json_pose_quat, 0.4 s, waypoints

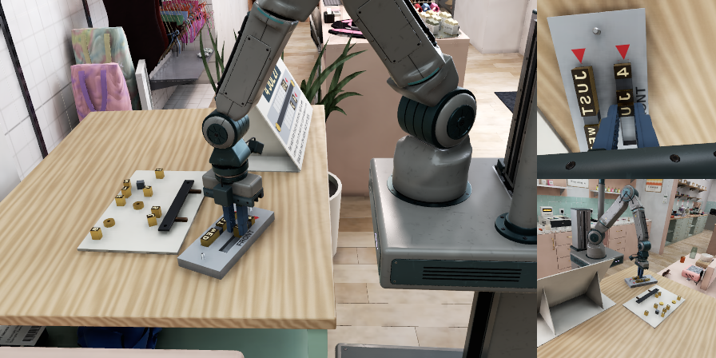R 448 90 42, 0 0 -100, -93 37 0, 17. Base. Camera 253 916 629, 13 -86 -49, -99 -11 -6
{"arm": {"position": [0.448, 0.090, 0.042], "rotation": [0.002, -0.562, 0.827, 0.002], "gripper": 0.017}, "base": [0.000, 0.000, 0.000]}

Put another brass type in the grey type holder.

{"arm": {"position": [0.446, 0.090, 0.037], "gripper": 0.010}}
